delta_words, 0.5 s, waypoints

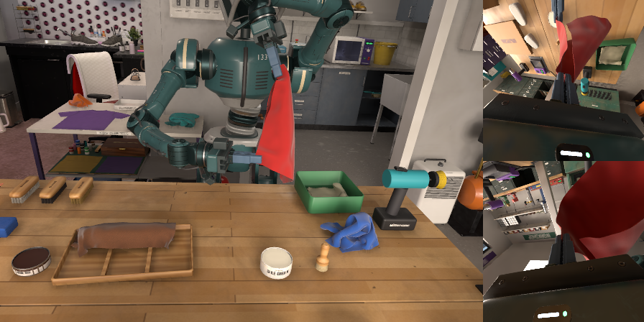R 61 353 773, 99 -5 -16, 16 1 99, 2. L 101 148 854, 33 88 -35, 35 23 91, 2. Base. Camera 604, 2 43 90, 100 -6 0

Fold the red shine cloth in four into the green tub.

R left 28 up 13 away 1 tipaway 1 ccw 10 tipleft 14 open 1 L right 15 up 1 away 3 tipaway 2 cw 2 tipleft 10 close 2 B500500500
